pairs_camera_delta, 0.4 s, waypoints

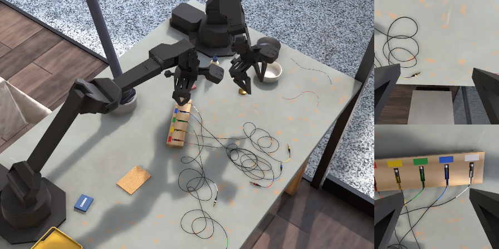R -11 -88 1670, -4 61 79, 16 -77 61, 60. L 215 -124 1690, 34 78 52, 60 -61 52, 66. Camera 1338, 5 -64 -77

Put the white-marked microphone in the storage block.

R: position x=-2 y=+2 z=-9 rotation rx=-1.1 ry=-0.3 rz=-0.2 grip=+6 | L: position x=+0 y=+0 z=+0 rotation rx=-0.1 ry=-0.1 rz=+0.0
